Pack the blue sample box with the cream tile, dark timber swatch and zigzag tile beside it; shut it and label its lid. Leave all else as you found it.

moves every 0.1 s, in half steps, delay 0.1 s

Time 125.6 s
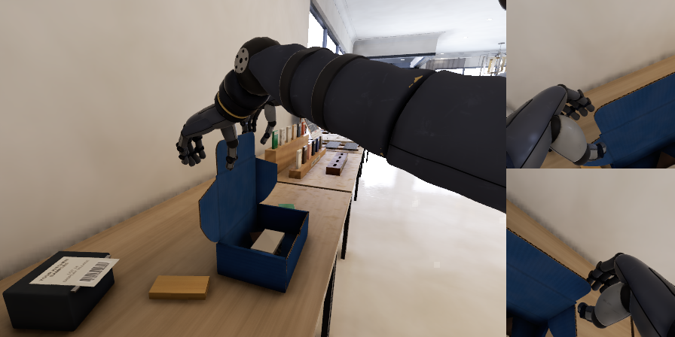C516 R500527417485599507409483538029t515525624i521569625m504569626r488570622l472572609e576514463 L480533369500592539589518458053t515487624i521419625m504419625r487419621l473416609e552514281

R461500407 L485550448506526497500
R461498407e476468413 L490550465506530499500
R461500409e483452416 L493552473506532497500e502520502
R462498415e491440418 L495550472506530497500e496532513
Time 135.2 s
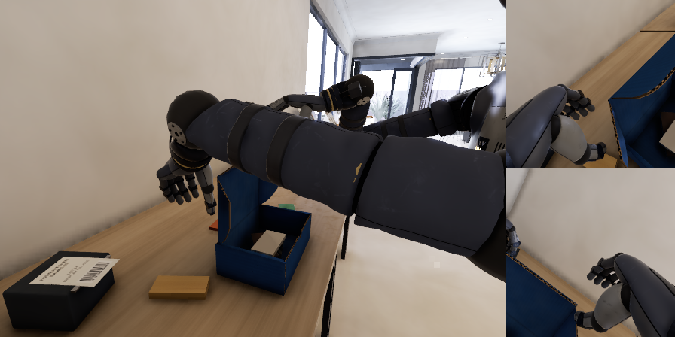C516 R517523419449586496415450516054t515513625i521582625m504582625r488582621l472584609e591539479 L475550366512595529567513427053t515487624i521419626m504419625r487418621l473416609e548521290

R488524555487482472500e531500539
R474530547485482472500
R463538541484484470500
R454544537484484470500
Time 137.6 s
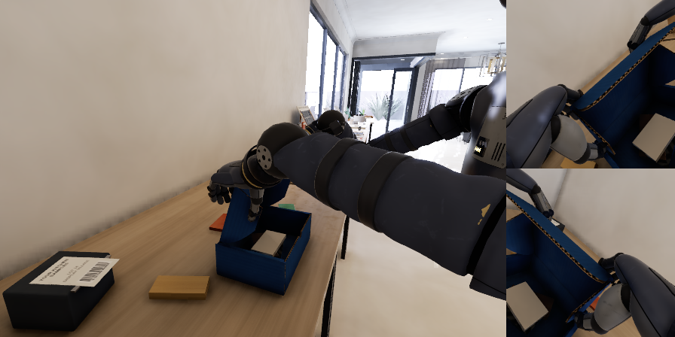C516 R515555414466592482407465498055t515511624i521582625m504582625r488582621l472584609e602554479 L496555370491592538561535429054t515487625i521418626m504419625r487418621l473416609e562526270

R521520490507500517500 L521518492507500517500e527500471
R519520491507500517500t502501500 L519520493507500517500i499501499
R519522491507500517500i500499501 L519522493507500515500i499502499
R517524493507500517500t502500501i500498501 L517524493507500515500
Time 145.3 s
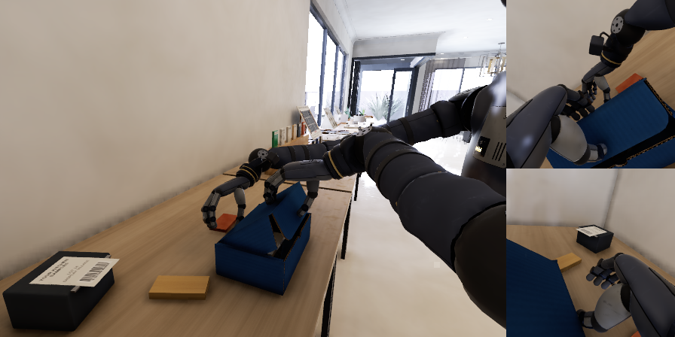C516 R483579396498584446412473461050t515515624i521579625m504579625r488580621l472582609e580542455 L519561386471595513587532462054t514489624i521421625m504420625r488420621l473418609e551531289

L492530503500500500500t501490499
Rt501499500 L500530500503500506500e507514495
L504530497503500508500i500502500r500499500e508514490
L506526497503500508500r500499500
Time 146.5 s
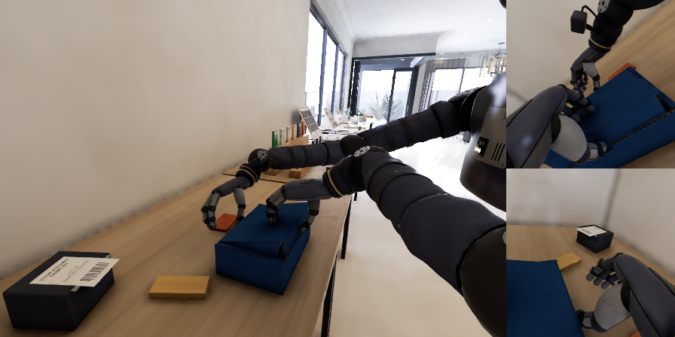C516 R483579396498584446412473461050t516514624i521579625m504579625r488580621l472582609e580542455 L522571385476597510588526461050t515485624i521421626m504419625r488424621l473424609e552534289

L502516500493500481500t500497500m500504500l500502500
L500516500493500483500i500503500m500503500l500503500
L502514500494500487500m500503500l500503500
L502512500496500489500t500501500i500498500m500499500r500496500l500492500
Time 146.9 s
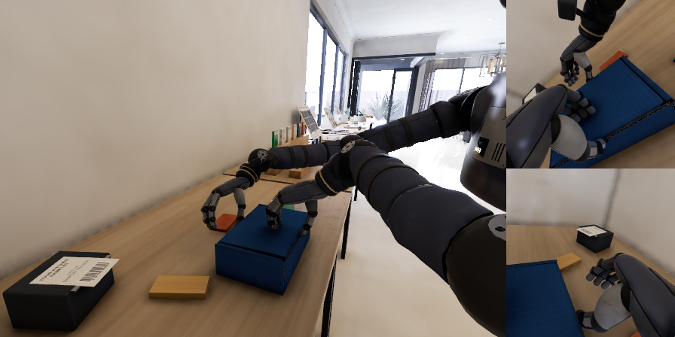C516 R483579396498584446412473461050t516514624i521579625m504579625r488580621l472582609e580542455 L523575384489599505591512460043t515482624i521424626m504423625r488424621l472426609e551534291

L500508500497500492500t500504500i500496500m500497500l500492500
L502508500i500495500l500492500
Lm500497500
Rt501499501 L500508500500500498500i500496500m500497500l500499500
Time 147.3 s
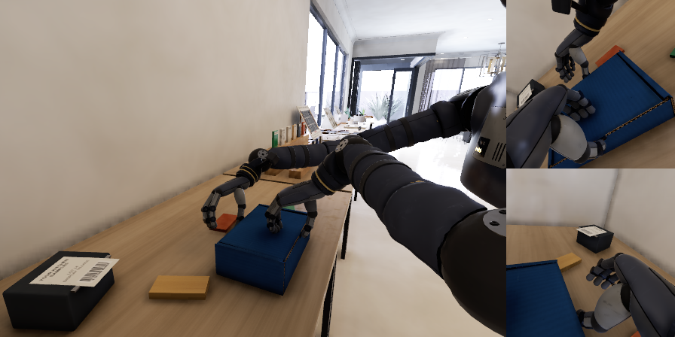C516 R483579396498584446412473461050t515514624i521579625m504579625r488580621l472582609e580542455 L523575384493600503591508460048t515485624i521422625m504422625r488420621l472419609e551533291

Li500496500
L498500500500500500500
Rt501499500 L498500500i500496500
Li500497500m500499501
Li501500500m500500501
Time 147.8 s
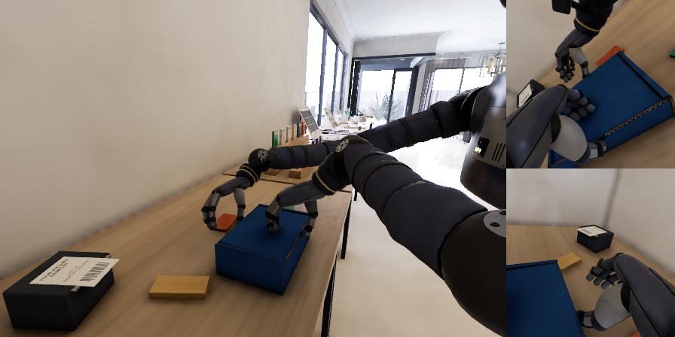C516 R483579396498584446412473461051t515514625i521579625m504579625r488580621l472582609e580542455 L523575384493600503591508460051t515486624i521419625m504420625r488420621l472418609e551533291

Li500501500
Rt500501499i500498500m500499500r500498500l500498500 Lt500498500m500501500r500501500l500501500
R498486502t500510499i500490500m500490500r500490500l500489500 L502482500t500490500i500510500m500510500r500510500l500509500
R496468503t500512500i500488500m500489500r500488500l500488500 L504456499t500488500i500512500m500512500r500512500l500511500
R494450503t500511500i500488500m500488500r500488500l500488500 L484442491501498506500t500489500i500512500m500512500r500511500l500511500
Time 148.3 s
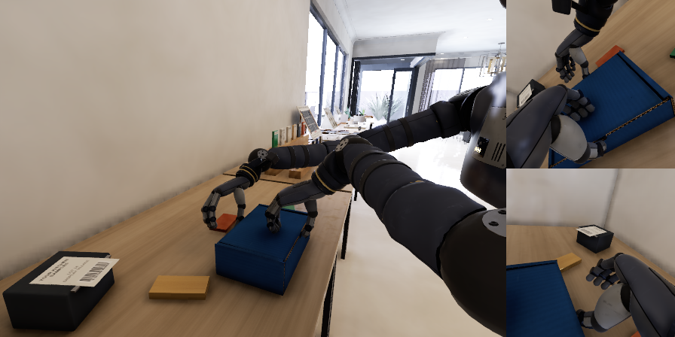C516 R483577396498584446412473461041t515518624i521574625m504574625r488574622l472576609e580540456 L523572384493600503591508460042t515481624i521424625m504425625r488425621l472423609e550532291

R494442503t500510500i500489500m500488500r500489500l500490500 L458444481502494512500t500497500i500504500m500505500r500504500l500504500
R494446501t500509500i500495500m500496500r500495500l500495500 L430464472503490516500t500497500i500504500m500503500r500503500l500504500
R494458501t500503500i500495500m500495500r500495500l500496500 L413488467506490519500t500497499i500502500
R496478501t500503500i500498500r500498500l500498500 L406504464506490523500t500501500i500501500r500500501l500501500e514500475
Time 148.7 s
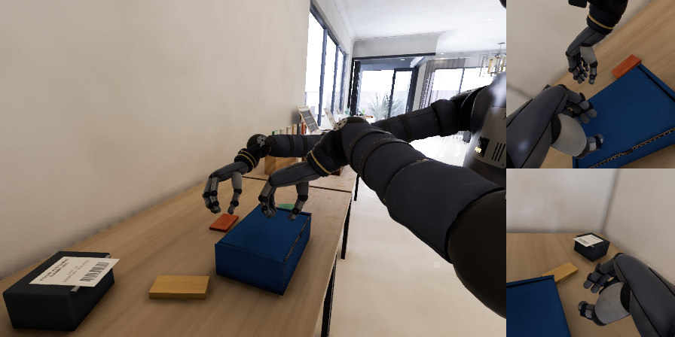C516 R482566397498584446412473461017t515531624i521562625m504563625r488563622l472565609e579535457 L512563380484599505592517465026t515474624i521432625m504433625r488433621l472431609e551529287

R498490500t500503499i500497499m500498500 L406506462506488523500t500496499i500502499m500502499r500500501l500501500e513504479
Rt499500500i500499500 L406506464507488525500t501487497i500507499m500504499e510508486
Rt500504499i500497499m500499500 L406510464505488526500t500499500i500499500m500501500r500501500e508512490
Rt501512497i499494499m500497499 L406514464505488526500t501493499i500503500m500502500e507514495
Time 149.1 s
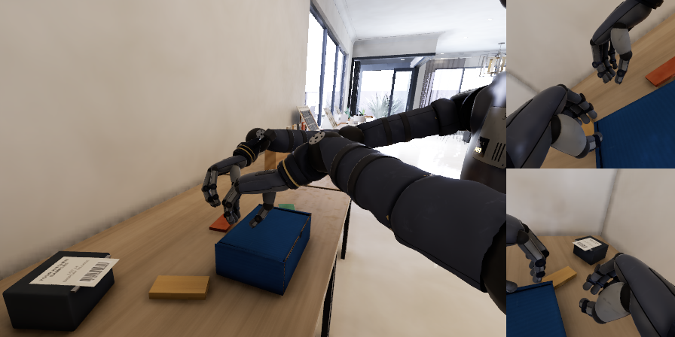C516 R481564397498584446412473461013t515532624i521560625m504561625r488561622l472563609e578535457 L491564372467594507590534473014t516466623i521437624m504436625r488434622l472432609e553530284

Rt500501500i499500500m501500500 L408516462507488525500t499507502i500497501m500498501
Ri500503501m500500501 L410518461507488525500
Rm500501501 L411522459507488525500
Rt500497501 L415526456507488525500m500499500
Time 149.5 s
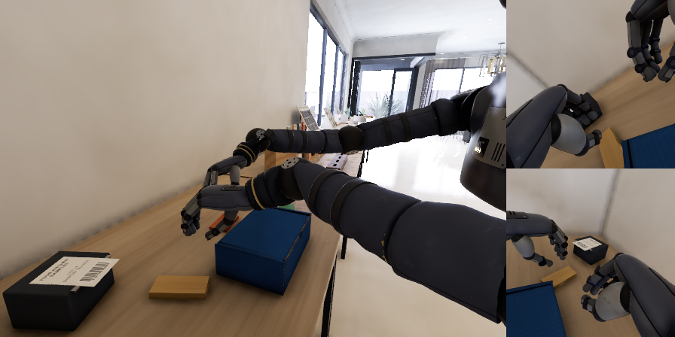C516 R481564397498584446412473461009t515535624i521559625m504560626r488561622l472563609e578535457 L471567364450586506585550483020t515470624i521435625m504435626r488434622l472433609e554535285

L416530452507488527500
L420532449505488528500e504534522
L424534451505488526500e501534528
L438528460506490521500e499532531
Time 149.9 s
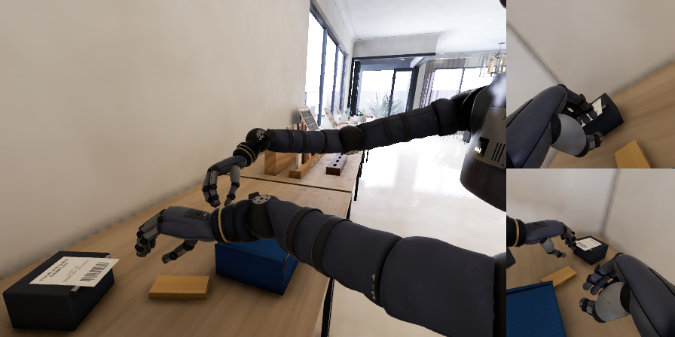C516 R481564397498584446412473461012t515533624i521560626m504560626r488561622l472563609e578535457 L452573353434575504575566492022t515472624i521434625m504434625r488434622l472433609e555541289

L456524471505492515500
L475512484502496510500
L491506496501498506500
L500500500
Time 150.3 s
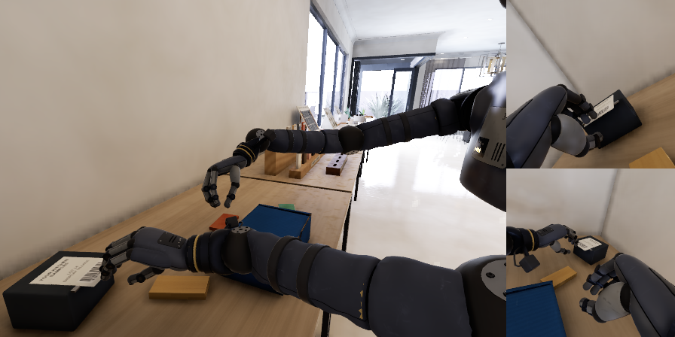C516 R481564397498584446412473461012t515533624i521560626m504560626r488561622l472563609e578535457 L443577347427569503569573497022t515472624i521434625m504434625r488434622l472433609e555545293

hold
hold
hold
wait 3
L484498501
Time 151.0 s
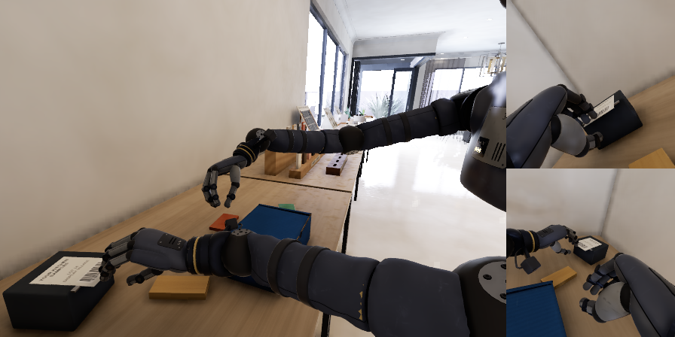C516 R481564397498584446412473461012t515533624i521560626m504560626r488561622l472563609e578535457 L444577347427568503568573497022t515472624i521434625m504434625r488434622l472433609e555546293

L468498502
R500502500 L462500503
L466502502
L468498502
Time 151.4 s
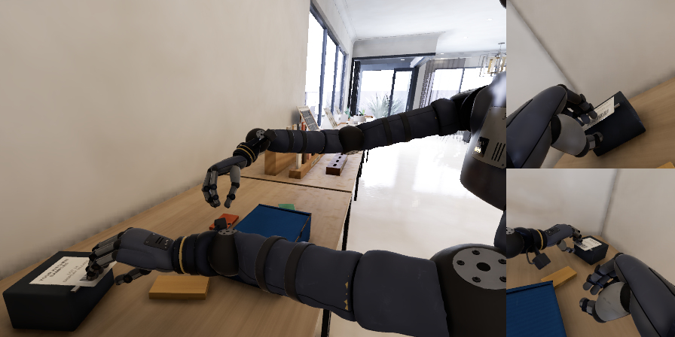C516 R481564397498584446412473461012t515533624i521560626m504560626r488561622l472563609e578535457 L436577348427568503568573497022t515472624i521434625m504434625r488434622l472433609e552545300

L472498501
L484500501
hold
L500498498500500500500
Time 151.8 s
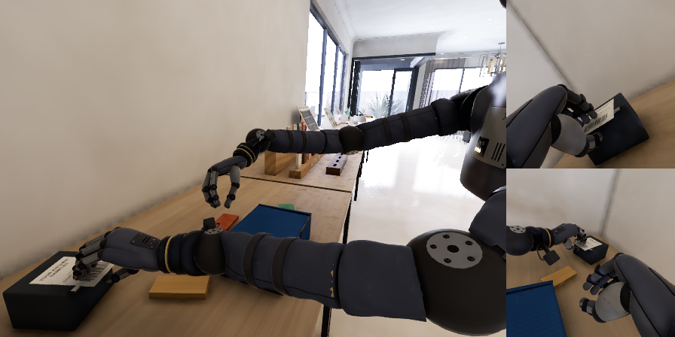C516 R481564397498584446412473461012t515533624i521560626m504560626r488561622l472563609e578535457 L432577348427568503568573497022t515472624i521434625m504434625r488434622l472433609e551545304

hold
Lt500495500i500504500m500505500r500505500l500505500
Lt500494500i500505500r500506500l500506500
Li500506500m500505500r500506500l501506500
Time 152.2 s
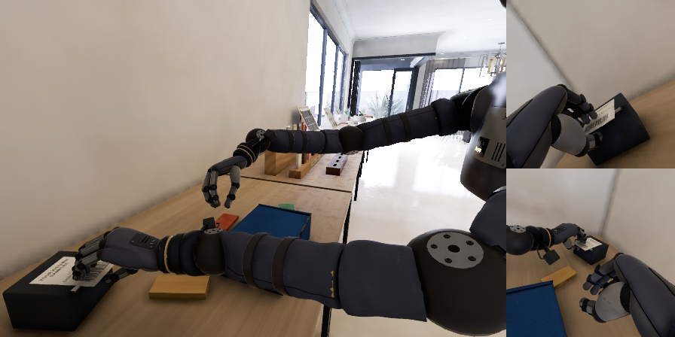C516 R481564397498584446412473461012t515533624i521560626m504560626r488561622l472563609e578535457 L432577348427568503568573497016t515468625i521437626m504438626r488438622l472436610e551545304

Lt500495500i500506500m500506500r500506499l501506500
Lt500495500i500506500m500505500r500506500l500506500
Lt500495500i500506500m500506500r500506500l500506500
Lt500499500i500506500m500501500r500505500l500505500
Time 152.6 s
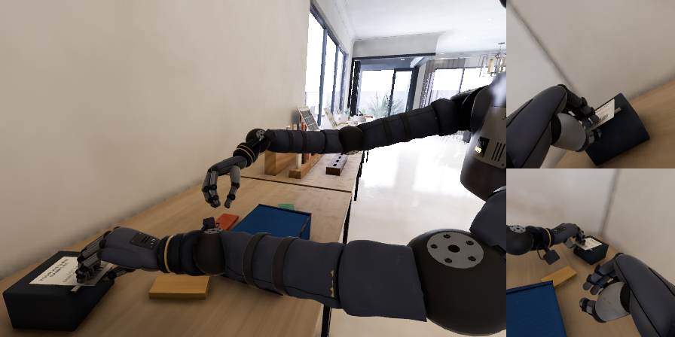C516 R481564397498584446412473461012t515533624i521560626m504560626r488561622l472563609e578535457 L432576348427568503568573497006t515464625i521443626m504442626r488445622l472444610e551545304

Lt501495498i500503498m500503498r500504500
Lt501489496i499505497m500504497
Lt502484494i499507496m500504497r500502499
L500500500m501504498r500503498
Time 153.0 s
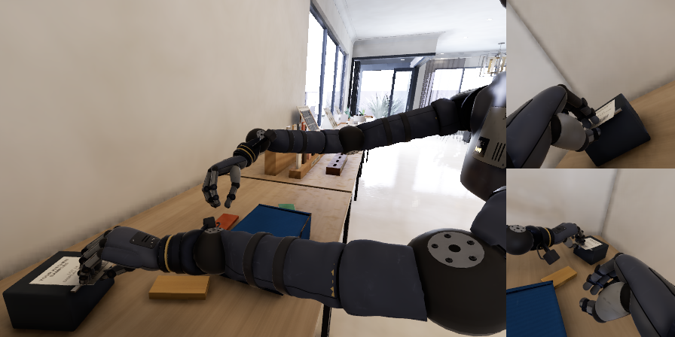C516 R481564397498584446412473461012t515533624i521560626m504560626r488561622l472563609e578535457 L432576348427568503568573497001t515461623i521445625m504444625r488447622l472447610e551545304

R504498499508496499500 L502482500t502489496r500505498l500501500
R510496498516492499500 L506460501500500500500t501492497i500508497m501505498r501505498e496478476
R516492499522488498500 L512438500501500508500m500504499r501502499e500478467
R522490500526486499500 L518428501501500518500t500494498r500501500e506490468
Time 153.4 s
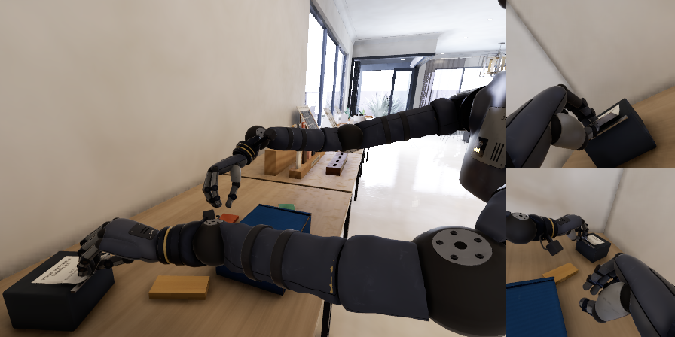C516 R483564397501589455414478454012t515533624i521560626m504560626r488561622l472563609e577532457 L433569348425566503566575497000t515457622i521446624m504445624r488451620l472447610e551541299

R522490498528486499500 L520430500501500528500r500499500e512504476
R520494500530486497500 L522442500502502532500e513512479
R520494498530484497500 L540452505502502532500e519514470
R522494498530484499500 L561460511503504526500
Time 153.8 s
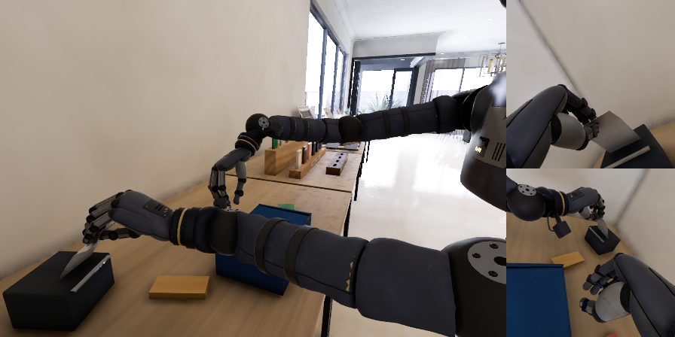C516 R488563398506597475419490442012t515533624i521560626m504560626r488561622l472563609e576525457 L439555348413549504549587498000t515457623i521447624m504445625r488450620l472448610e554543293

R524492498530484499500 L585474519501506516500
R524492500530484497500 L597486521501506506500
R522494498528486497500 L602494524500506502500
R518496499526488499500e494470489 L600496525500508500500e527500459
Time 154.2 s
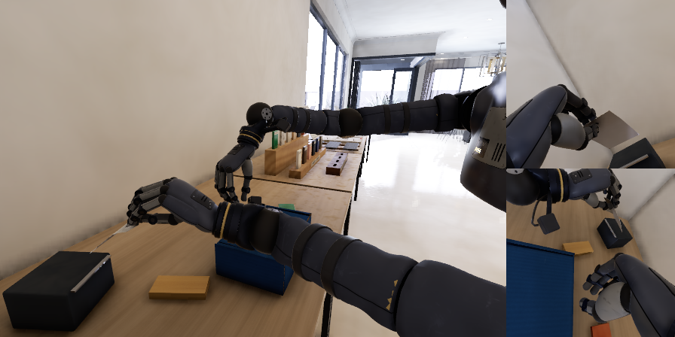C516 R493561398509600498427505432012t515533624i521560626m504560626r488561622l472563609e574520455 L458550352410542508542591496000t515457623i521447624m504445625r488450620l472448610e560545283

R514498499522490498500 L600498525500508500500e525496461
R510496500514492499500 L602498524500508500500e525500467
R506498501508496499500 L602498526500508500500e526504473
R502498502502498500500 L602496526500508500500e523506480
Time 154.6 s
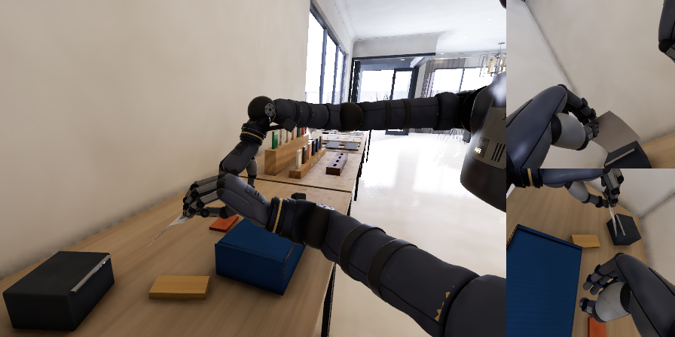C516 R495561399510599510431514429012t515533624i521560626m504560626r488561622l472563609e573516453 L480550358410542513542591494000t515457623i521447624m504445625r488450620l472448610e566545276

L600498527500506500500e520508484
L601500529500508498500
L598504535500510498500
L597510540500510500500
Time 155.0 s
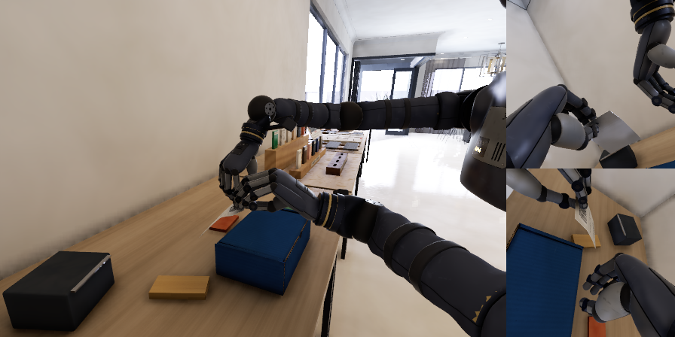C516 R495561399510599510431514429012t515533624i521560626m504560626r488561622l472563609e573516453 L501549364411543518542590492000t515457623i521447624m504445625r488450620l472448610e570548273

L594514546500512500500e509528515
R500500500 L585518552500514500500e504530522
L558518563498518500500e495528529
L529516572500522500500m500504498r500499500e488522535
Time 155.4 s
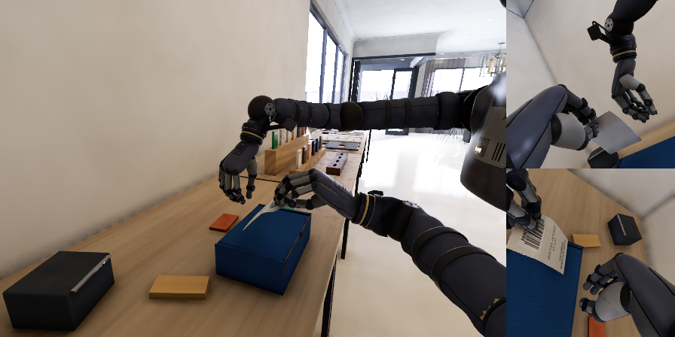C516 R495561399510599510431514429012t515533624i521560626m504560626r488561622l472563609e573516453 L518553375414542527541591487000t515457623i521447624m504445625r488450620l472448610e571554278

L501510563500520500500
L488508545500516500500
L488502523500510500500
hold
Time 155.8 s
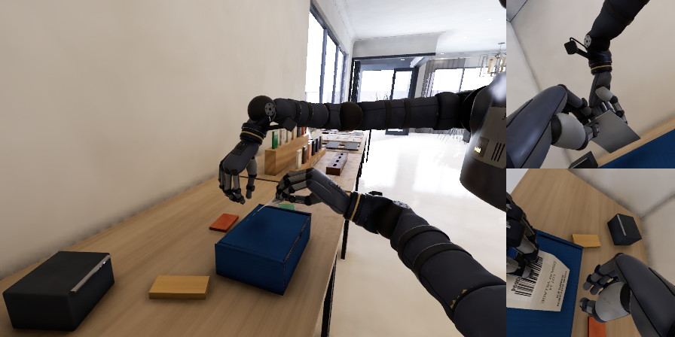C516 R495561399510599510431514429012t515533624i521560626m504560626r488561622l472563609e573516453 L518554386417542537539591483000t515457623i521447624m504446625r488449620l472448610e568555283

L500500500
hold
L502504500
L504518499
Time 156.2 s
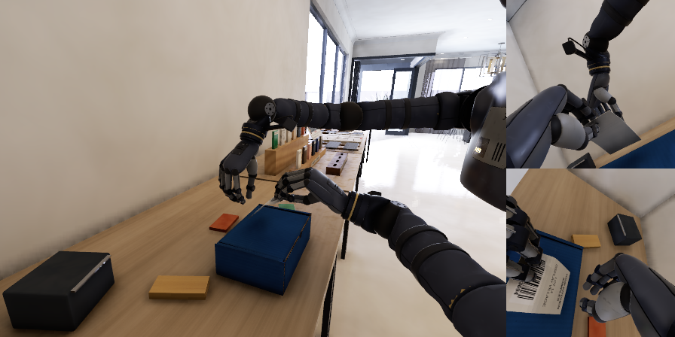C516 R495561399510599510431514429012t515533624i521560626m504560626r488561622l472563609e573516453 L518554386417542537539591483000t515457623i521447624m504446625r488449620l472448610e568555282

R504502499 L504534499
R519516493 L506542499
R532530486 L506540497
R536538483 L506536499e506506501
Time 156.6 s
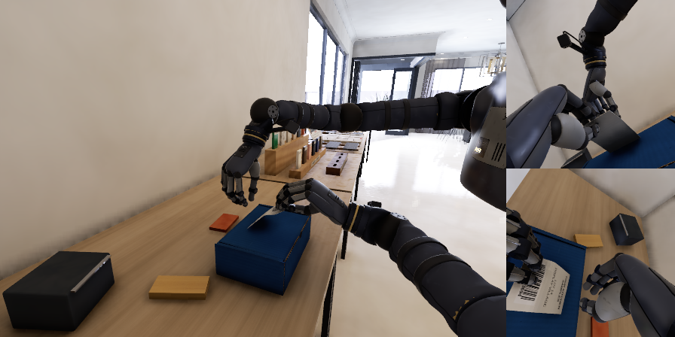C516 R499564397510599510431514429012t515533624i521560626m504560626r488561622l472563609e574518456 L519562386417542537539591483000t515457623i521447624m504446625r488449620l472448610e571558282

R530538486 L504530499
R519534493 L504528497t499495498i499507498r500499500
R509528496 L504526497
R504526499 L504514499
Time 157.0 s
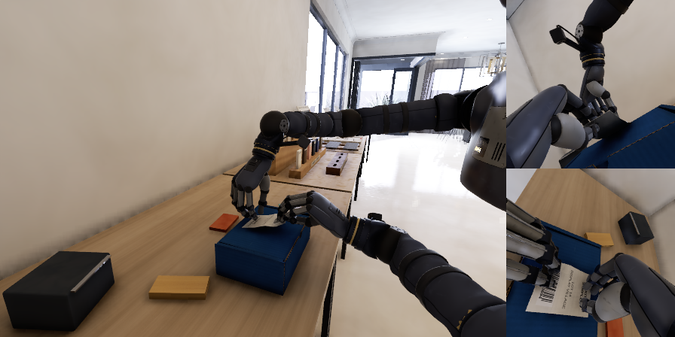C516 R503572395510599510431514429012t515533624i521560626m504560626r488561622l472563609e576522459 L519569385417542537539591483000t515458623i521447625m504446625r488448620l472448610e572560283

R500524500
Lt500493498l500501500
R500510502m500501500
hold
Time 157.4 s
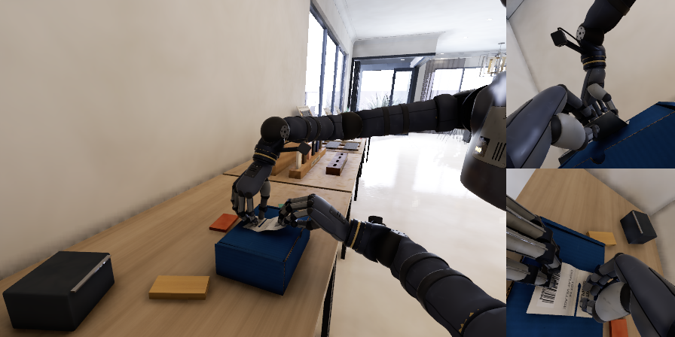C516 R503574395509599509431513429010t515533624i521558625m504559625r488561622l472563609e576524458 L520569385417542537539591483000t515458623i521447625m504447624r488448620l472448610e573560283

Ri500503501
Rm500502501 L498500500500500498500t500494498i500505498
Ri500504501 L498500500496500491500t500498499i500502499m500501499
Rm500502501 L498498500493500483500t500501500i500499500m500499500r500499500l500499500
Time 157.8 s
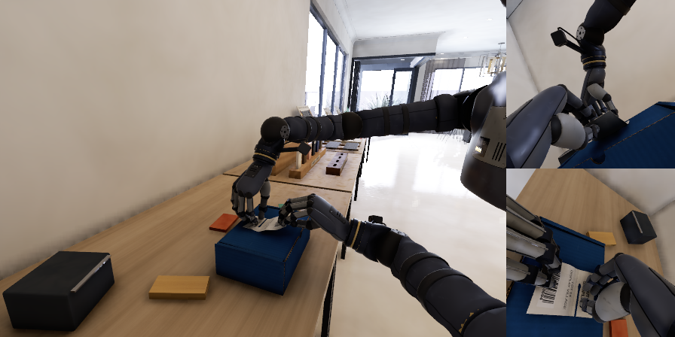C516 R503574395509599509431513429011t515533624i521558625m504560625r488561622l472563609e576524458 L520569385419545537541589482000t515458623i521447625m504446624r488448620l472449610e572560282

Ri500505501 L496496501488500476500t500503500i500498500m500498500r500497500l500497500
R500510502 L494496501487500472500t500504500i500496500m500496500r500496500l500496500
Rm500502501 L494498503486500468500t500505500i500495500m500495500r500495500l500495500
Ri501505501 L494498503486500468500t500513501i500489501m500490501r500491500l501488500e470472505
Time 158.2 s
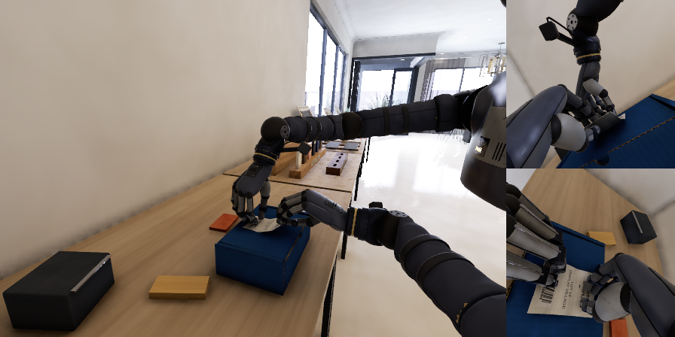C516 R503574395509599509431513429011t515533624i521559625m504560625r488561622l472563609e576524458 L519569385429563532558577475004t515462623i521443625m504443624r488444620l472445610e569556282

Ri501506502 L496498503484500468500t500515501m500491501r500490501l500489500
Rm500503502 L496498501484500470500t500514501i500493500r500491501
L498498502489500475500t500510500m500497500l500494500
Ri500507502 L502498500493500483500t500507500
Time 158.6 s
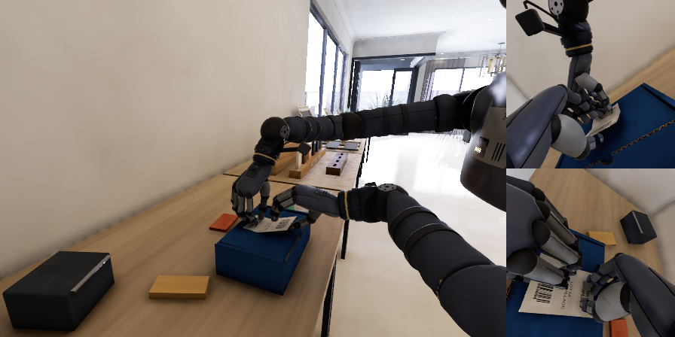C516 R503574395509599509431513429011t515533624i521558625m504560625r488561622l472563609e576524458 L519570386444579525572561468026t515475624i521434625m504434625r488434621l472433610e564551284

L509498496496500491500i500499500
Ri500508502 L513498494t500499500
Rm500503502 L513502494t500494500
R500512502 L513502494
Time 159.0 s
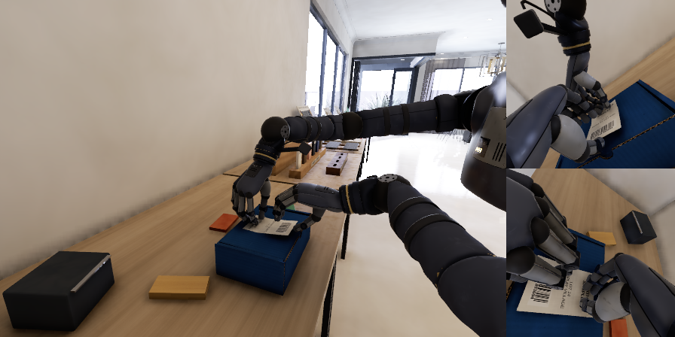C516 R503573395509599509431513429011t515533624i521559625m504560625r488561622l472563609e576524458 L522569384448582523575557467029t515478624i521433625m504433625r488433621l473431610e564550284

hold
Rm499504501 L502500498
Ri500508502
L498502500
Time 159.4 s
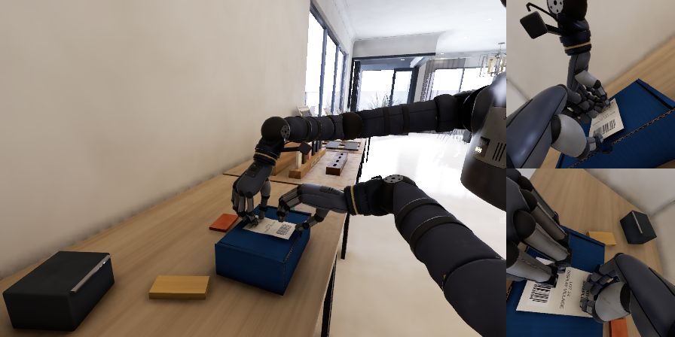C516 R503573395509599509431513429012t515533624i521560625m504561625r488561622l472563609e576524459 L523569384447582523575557467025t515474624i521433625m504433625r488433621l473431610e564550283

hold
hold
Rm500502502 L496502501
Ri501508502 L494504499
hold
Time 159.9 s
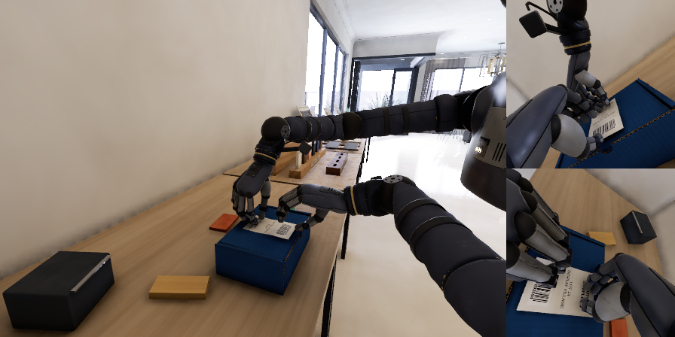C516 R503573395509599509431513429012t515533624i521560625m504561625r488561622l472563609e576524459 L523570384448582523575557467025t515474624i521433625m504433625r488433621l473431610e564551283

Rm501502501
hold
hold
R513512496 L516490489
R528514489 L530480472
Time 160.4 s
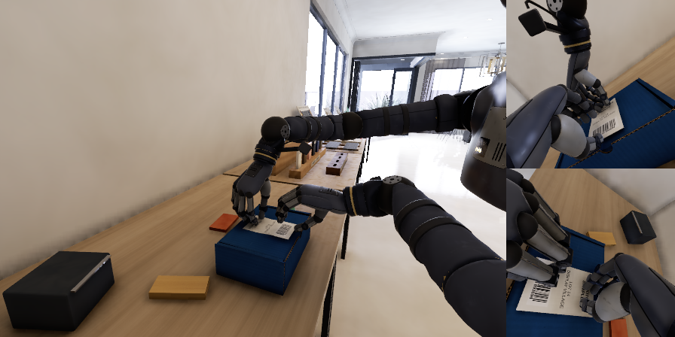C516 R504573395509599509431513429013t515533624i521561626m504561626r488561622l472563609e576524459 L524569383448582523575557467025t515474624i521433625m504433625r488433621l473431610e565550282

R538514483e507500515 L516482442e522464443
R540514483i501505501 L493492416e537442414
R540514483m499500500 L476498399e555428401
R542516482i501503501m499498499 L471500394e566422405
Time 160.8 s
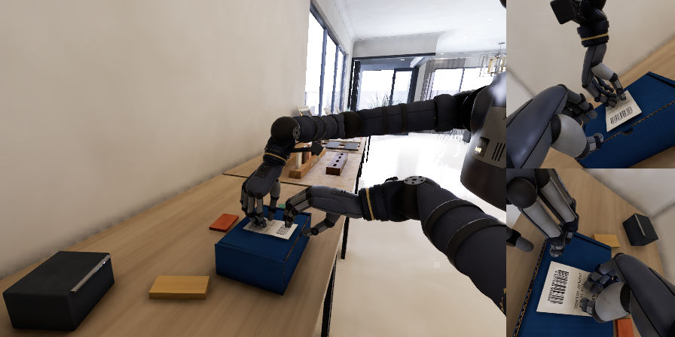C516 R511573392508599509430512429014t515533624i521563626m504563626r488561622l472563609e577523463 L524567367448582523575557467025t515474624i521433625m504433625r488433621l473431610e572540266

R542516484i501503501 L469500396e568416415
R540514485 L472500401
R538512485i501502501 L478500421
R530512488 L484500444
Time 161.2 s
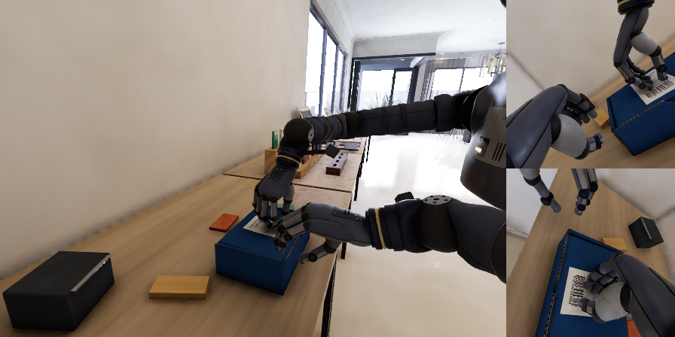C516 R518574388508599509431512429013t515533624i521562626m504561625r488561622l472563609e578524465 L519566347447582523575558467025t515474624i521433625m504433625r488433621l473431610e586524251

R506512499i500502501 L489502472
R482510511i500502501 L494500491
R467510520i500502501
R461508521
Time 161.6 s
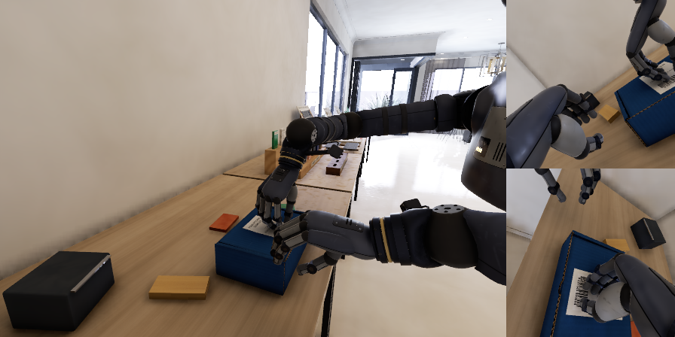C516 R517574389509599509431513429011t515533624i521559625m504560625r488561622l472563609e578524464 L518566343448582523575557467025t515474624i521433625m504433625r488433621l473431610e589521250

R459508522
R461508519i500506501
R461508519m501501500
R461508521i500507501
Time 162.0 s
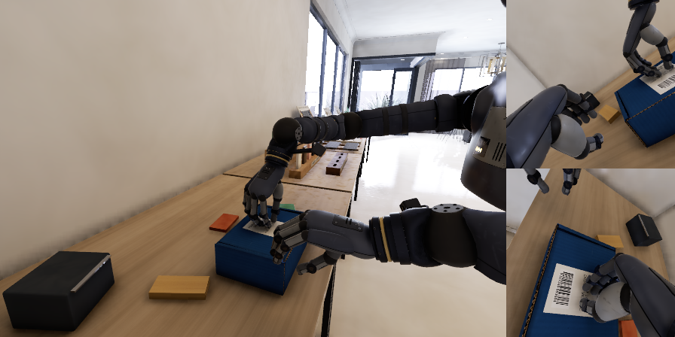C516 R509574392509599509431513429010t515533624i521558625m504559624r488561622l472563609e577524461 L518566343447582523575557467025t515474624i521433625m504433625r488433621l473431610e588521250

R463506521
R467508518i500507502m500502502
R478508512
hold
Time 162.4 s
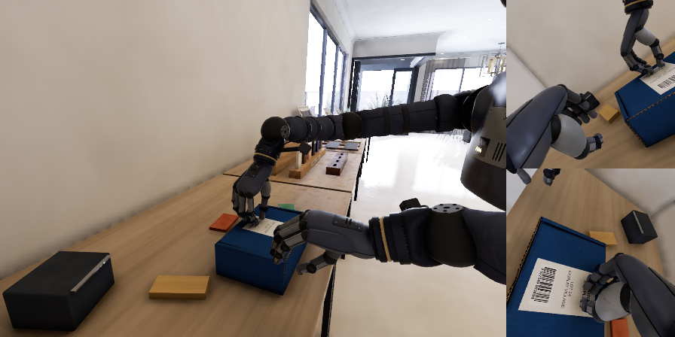C516 R503573395510599509431513429011t515533624i521559625m505559625r488561622l472563609e576524458 L518566343447582523575557467025t515474624i521433625m504433625r488433621l473431610e588521250

Rm499502501 L498502500
Ri500507502
R496506503t500496500i499511501m499507501r500504500l500504500 Lt500505500i500494500m500494500r499494500l500494500
R497488505t500488500i499521500m500515500r500512500l500510500 Lt500512500i500487500m500487500r500488500l500487500
R499464506t500481500i499526499m500524499r500518500l500513501 Lr500488500
R511442516t500485500m500517499r500515500l500513500e502464524
